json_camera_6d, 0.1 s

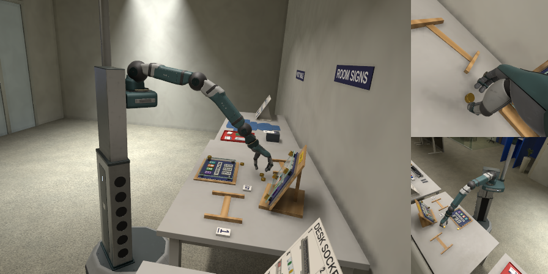R 308 171 1479, -6 96 28, 97 12 -20, 36, tips 15 21 124, 24 72 125, 6 73 125. Base. Camera 606, 5 -96 -28
{"arm": {"position": [0.308, 0.171, 1.479], "rotation": [0.225, -0.261, 0.939, 0.972, 0.123, -0.199], "gripper": 0.036, "thumb": [0.015, 0.021, 0.124], "index": [0.024, 0.072, 0.125], "middle": [0.006, 0.073, 0.125]}, "base": [0.000, 0.000, 0.000]}

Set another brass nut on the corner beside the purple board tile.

{"arm": {"position": [0.311, 0.177, 1.479], "rotation": [0.229, -0.257, 0.939, 0.972, 0.115, -0.206], "gripper": 0.036, "thumb": [0.015, 0.021, 0.124], "index": [0.024, 0.072, 0.125], "middle": [0.006, 0.073, 0.125]}, "base": [0.000, 0.000, 0.000]}
